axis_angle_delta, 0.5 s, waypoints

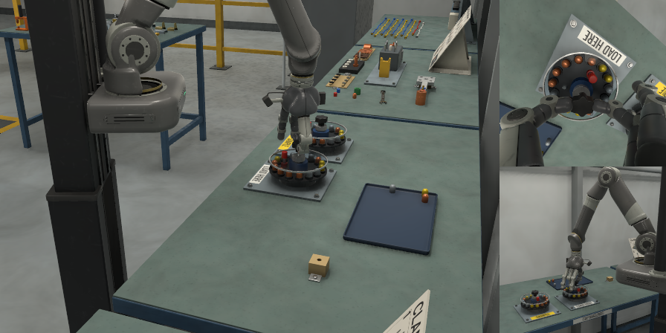R 471 78 106, 0 4 -100, -13 99 4, 28, tips 0 -27 157, 30 95 176, 0 24 159, -30 95 176. Base. Camera 316 -1314 666, 1 91 -41, 100 -2 0

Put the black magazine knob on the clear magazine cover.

position: 0.0 -0.2 -0.8; gripper: 1.4; thumb: 0.0 1.1 -0.5; index: 0.0 0.1 0.0; middle: 0.0 -1.9 -0.8
base: 0.0 0.0 0.0
